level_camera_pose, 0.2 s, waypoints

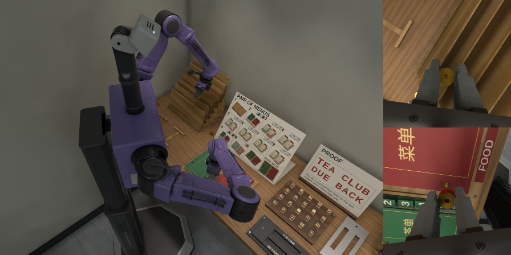R 112 1084 736, 0 100 0, -51 0 -86, 24. L 33 965 1199, -30 94 15, 44 0 90, 22. Base. Camera 1177, 0 72 70, 100 0 0
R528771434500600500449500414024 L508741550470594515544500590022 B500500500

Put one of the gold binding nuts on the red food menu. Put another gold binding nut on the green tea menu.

R528771434500600500449500414016 L521743536461592501526510596016
